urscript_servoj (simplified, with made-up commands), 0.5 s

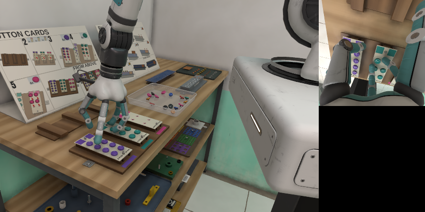R joints 26 38 120 23 18 102, 482 -172 49, 13 7 -99, -85 -50 -14, 57, tips 0 -36 147, 113 -37 129, 22 30 147, -21 30 147, -113 -36 129. Torso joints 780. Base. Camera 264 410 393, 9 -91 -41, -99 -13 8
servoj([0.4541, 0.6654, 2.1019, 0.3979, 0.3136, 1.7846])
rq_move(162)
set_thumb([0.000, -0.036, 0.147])
set_index([0.113, -0.037, 0.129])
set_middle([0.022, 0.030, 0.147])
set_ring([-0.021, 0.030, 0.147])
set_little([-0.113, -0.036, 0.129])
set_torso([0.780])
set_base([0.000, 0.000, 0.0000])

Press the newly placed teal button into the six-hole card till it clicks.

servoj([0.4271, 0.6283, 2.1577, 0.4176, 0.2930, 1.7901])
set_ring([-0.022, 0.030, 0.147])
